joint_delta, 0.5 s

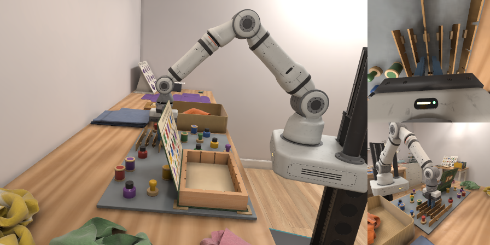R joints -15 42 94 0 44 -89, 619 151 29, 0 0 -100, 97 24 0, 17. Torso joints 452. Camera 286 1101 402, 24 -93 -29, -96 -27 7

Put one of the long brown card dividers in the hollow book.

R501498500503503497483
